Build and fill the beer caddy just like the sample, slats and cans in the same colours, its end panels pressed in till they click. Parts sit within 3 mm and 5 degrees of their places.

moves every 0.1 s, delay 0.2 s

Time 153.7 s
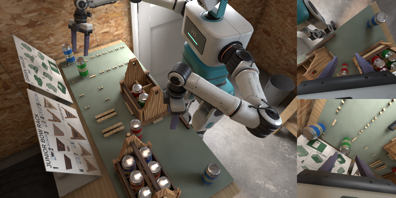C551 R401697489481592465587499451073e484635542 L525690369500600500507500400074e590642338

hold
R500500499
hold
hold
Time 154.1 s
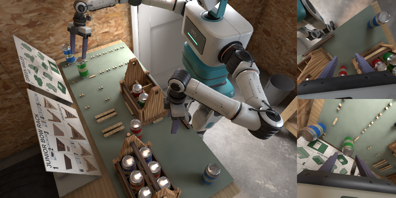C551 R399701489479591465586500449073e483638540 L525695368500600500507500400074e592644337

hold
R502508500 L500500500
R503518499500501500500
R502523500
R501524500
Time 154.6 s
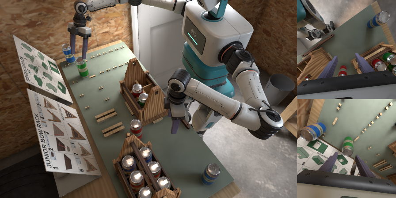C551 R399702489479591465586500449073e483638541 L525695368500600500507500400074e592644337

R500522500
R500518500
R500510500
hold
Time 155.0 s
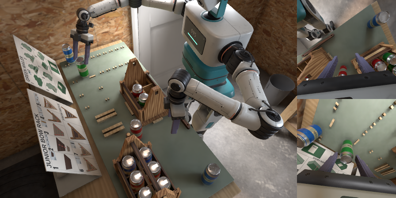C551 R400713489479591465586500448073e483643542 L525695368500600500507500400074e592644337

R500500500
R500500500500500500478
hold
hold
hold
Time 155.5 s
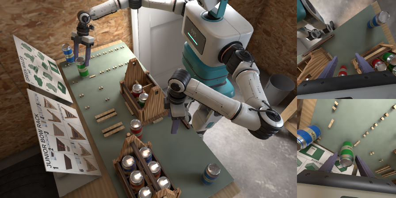C551 R400715489479591465586500448073e482644542 L525695368500600500507500400074e592644337

hold
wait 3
R502488498500499500500
R506476495500498500500
R517467485499495500500
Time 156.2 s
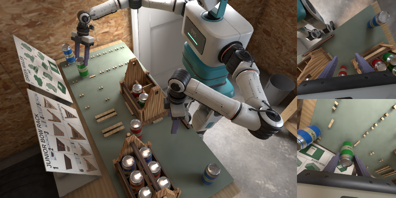C551 R400715488479591465586500448056e482644542 L525695368500600500507500400074e592644337

R530467476500491500500
R536470471500489500500e507475509
R539475469499489500500
R541478468499488500500
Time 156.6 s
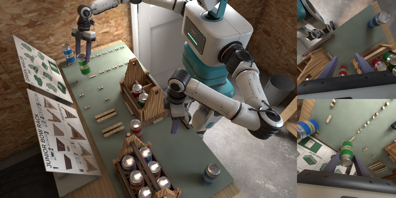C551 R407703482482591464590500455056e484636545 L525695368500600500507500400074e592644337

R541479467500488500500
R541479467500488500500
R541478467499488500500
R540478468499488499500
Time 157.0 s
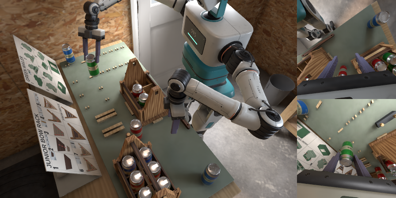C551 R425694468488591461596501472056e487628547 L525695368500600500507500400074e592644337

R540479468500488499500
R541479467500488500500
R541479468500489500500
R541479468499489500500
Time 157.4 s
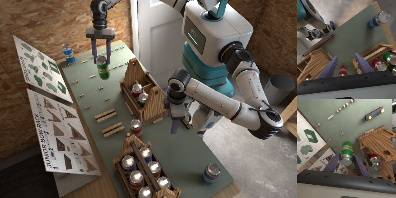C551 R443684453496591460600500490056e488622543 L525695368500600500507500400074e592644337

R541480469499488500500
R544483472500488500500
R547484474500488500500
R550488478500488499500
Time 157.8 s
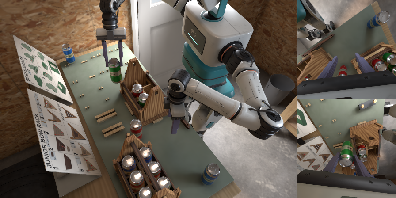C551 R461676439503591459600501508056e489617535 L525695368500600500507500400074e592644337

R551492483499488499500
R553496487499488500500e506490492
R554499489500488500500e506490491
R554505490500488499500e503495489
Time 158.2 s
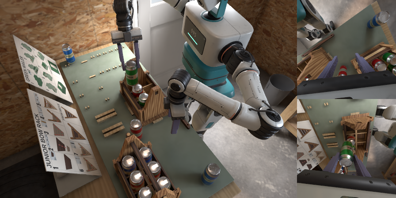C551 R483671429511591461596500526056e491613529 L525695368500600500507500400074e592644337

R550513491500489499500
R534525495500491500500
R518533498500494500500
R507534500500497499500
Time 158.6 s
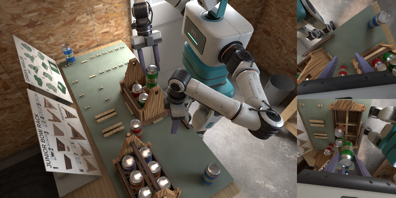C551 R507673424517591463590500543056e493610524 L525695368500600500507500400074e592644337

R501530500
R499528500
R500530501
R500533500
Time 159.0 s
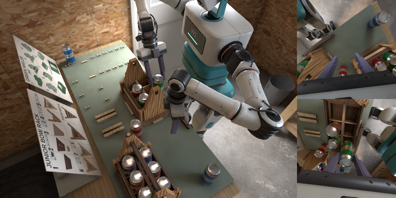C551 R512688423520591464588500548056e490615521 L525695368500600500507500400074e592644337

R500535500
R500532501500499500500
R500524501
R500512500
